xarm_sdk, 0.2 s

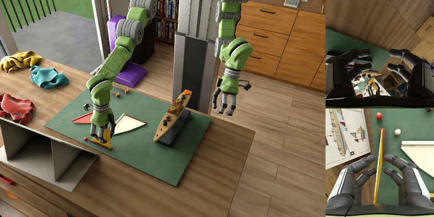R 710 -101 84, 14 0 -99, -99 0 -14, 17, tips 18 -17 146, 18 17 147, -18 16 147, -18 -17 147. L 460 311 200, 43 0 -90, 78 50 37, 37, tips 19 27 131, 18 -26 131, -18 -26 131, -18 26 131. Base. Camera 1239 441 935, -65 -32 -69, -46 89 1
right.set_servo_cartesian([709.7, -100.7, 84.3, -172.2, -0.1, -90.0])
right.set_gripper_position(118)
right.move_thumb(18.3, -16.7, 146.4)
right.move_index(18.4, 16.8, 146.7)
right.move_middle(-18.4, 16.5, 146.6)
right.move_ring(-18.4, -16.7, 146.6)
left.set_servo_cartesian([460.4, 311.0, 199.7, 157.6, 12.5, 117.5])
left.set_gripper_position(247)
left.move_thumb(18.9, 26.6, 130.7)
left.move_index(18.4, -26.1, 130.6)
left.move_middle(-18.4, -26.0, 130.8)
left.move_ring(-18.4, 25.8, 130.6)
base.move(0.0, 0.0, 0.0)

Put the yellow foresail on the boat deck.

right.set_servo_cartesian([710.2, -101.0, 80.3, -172.0, -0.1, -90.0])
right.set_gripper_position(121)
right.move_thumb(18.3, -16.6, 146.4)
right.move_index(18.4, 17.2, 146.9)
right.move_middle(-18.4, 17.0, 146.8)
right.move_ring(-18.4, -17.2, 146.7)
left.set_servo_cartesian([460.7, 311.2, 199.5, 157.6, 12.5, 117.5])
left.set_gripper_position(246)
left.move_thumb(18.8, 26.8, 130.8)
left.move_index(18.4, -26.0, 130.7)
left.move_middle(-18.4, -25.3, 130.2)
left.move_ring(-18.4, 26.1, 130.6)
